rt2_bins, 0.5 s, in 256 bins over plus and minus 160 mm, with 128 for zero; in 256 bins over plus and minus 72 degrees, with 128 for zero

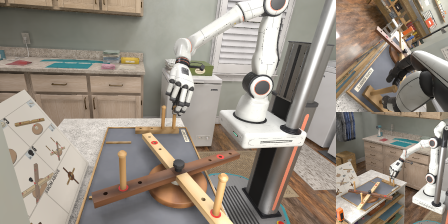R 482 80 123, 30 6 -95, -3 100 5, 37, tips 22 37 176, 34 95 178, 9 96 178, -14 57 94, -30 55 84. Camera 672 878 448, -17 -91 -39, -98 16 6

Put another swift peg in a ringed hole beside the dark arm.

0 129 129 127 128 128 128 186 128 128 128 128 128 128 128 128 128 128 128 128 128 128 128
